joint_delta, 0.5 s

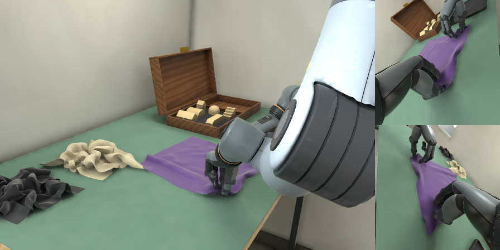R joints -29 39 -33 124 23 -37 -12, 321 -145 797, 5 6 -100, 71 70 8, 15, tips 17 34 122, 25 65 124, 6 65 124, -13 40 66. L joints -3 54 -65 118 -8 -31 40, 326 79 797, 5 -7 -100, -70 71 -8, 17, tips 17 -32 123, 25 -65 124, 6 -65 124, -13 -40 66. Torso joints 760. Base. Camera 42 745 1224, 48 -81 -34, -85 -52 4

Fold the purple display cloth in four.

R498503502501502501500512t500490502i500501500m500502500r500500501 L506502496502509494498497t500499501i500502500m500504501r500500500 B500500500
